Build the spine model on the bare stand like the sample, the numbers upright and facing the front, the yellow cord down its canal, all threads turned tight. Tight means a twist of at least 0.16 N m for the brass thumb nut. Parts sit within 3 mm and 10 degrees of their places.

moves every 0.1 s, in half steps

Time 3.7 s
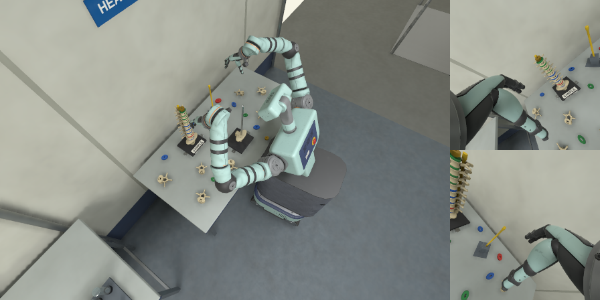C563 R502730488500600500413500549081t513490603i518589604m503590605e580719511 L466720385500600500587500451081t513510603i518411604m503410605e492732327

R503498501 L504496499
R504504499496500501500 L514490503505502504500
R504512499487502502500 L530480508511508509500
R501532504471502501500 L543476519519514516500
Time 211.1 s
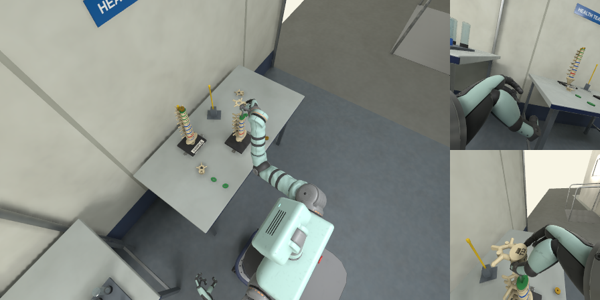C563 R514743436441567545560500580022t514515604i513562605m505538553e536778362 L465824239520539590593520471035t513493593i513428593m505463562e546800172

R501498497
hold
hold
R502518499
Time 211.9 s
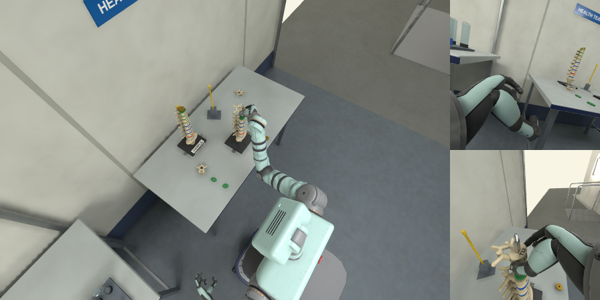C563 R514756436441567545560500580022t514515604i513562605m505538553e542788358 L465824239520539590593520471035t513493593i513428593m505463562e546800172

R502548499
R501532497
R502518499
R502506499t500516497
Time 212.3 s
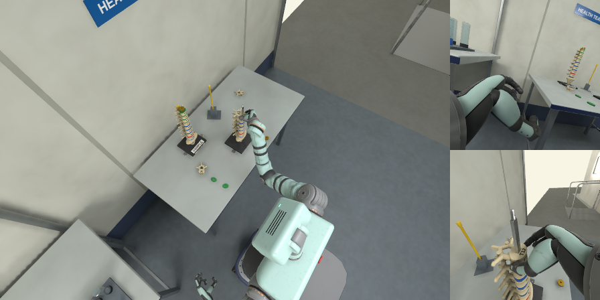C563 R514764436441567545560500580022t514515604i513562605m505538553e546794356 L465824239520539590593520471035t513493593i513428593m505463562e546800172

hold
hold
Rt501515497i501486497
Rt500507500i500496500m500499501
Rt500493502i500510502m500499504
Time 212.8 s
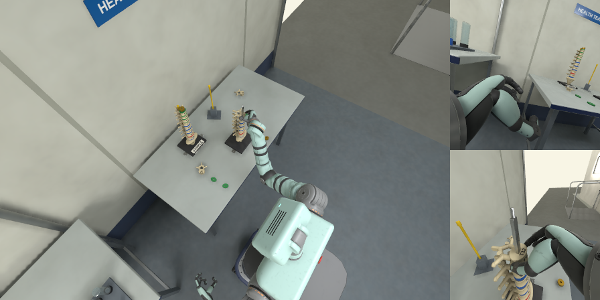C563 R514764436441567545560500580023t513515605i513563606m505537553e546794355 L465824239520539590593520471035t513493593i513428593m505463562e546800172

Rt500482501i500522500m500498506
Rt500477499i500524498m500500505
Rt500482498i500517497m500500505
Rt500489498m500500505
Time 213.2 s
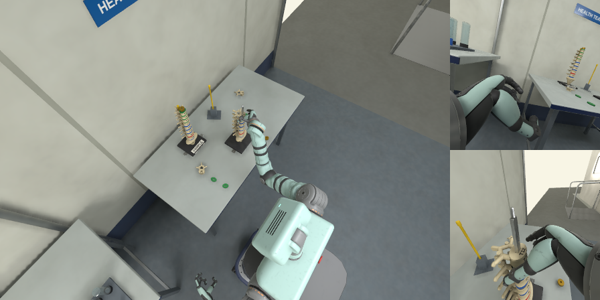C563 R514764436441567545560500580054t513494605i512586605m505537559e546794355 L465824239520539590593520471035t513493593i513428593m505463562e546800172

hold
hold
hold
hold
R513486491t499503501i500496501
